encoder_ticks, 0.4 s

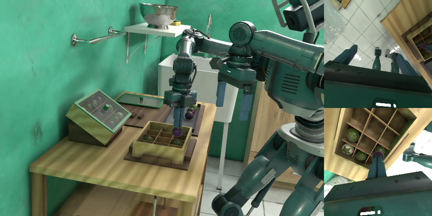R joints 101 19 -106 85 -78 80 -38, 493 -59 883, -1 0 -100, -98 -19 1, 2. L joints 111 44 -93 92 -74 101 -131, 476 223 1030, 0 0 -100, 0 -100 0, 110. Torso joints 315. Base. Camera 1053 1034 1318, -39 -87 -30, -92 38 9
3198,2268,847,3016,1163,2954,1620,2,3312,2554,991,3100,1202,3200,560,110,315,0,0,2048

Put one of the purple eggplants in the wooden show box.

3140,2158,839,2878,1144,2928,1597,0,3312,2554,992,3101,1202,3199,560,110,316,0,0,2048
